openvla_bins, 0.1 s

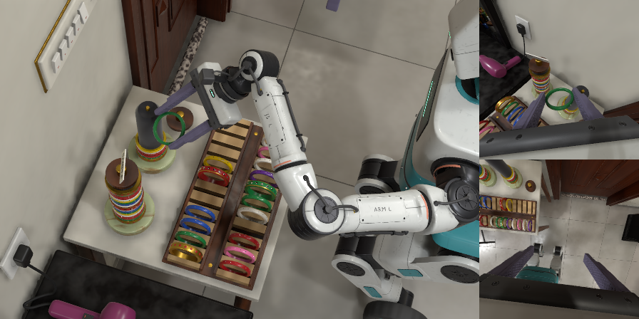R 216 -378 1484, -6 45 89, 33 -83 45, 128. L -149 -67 1481, -72 42 55, -39 -90 19, 70. Base. Camera 1531, 6 -46 -89

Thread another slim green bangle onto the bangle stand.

128 128 128 128 128 128 255 119 118 131 115 118 145 121 128 128 128
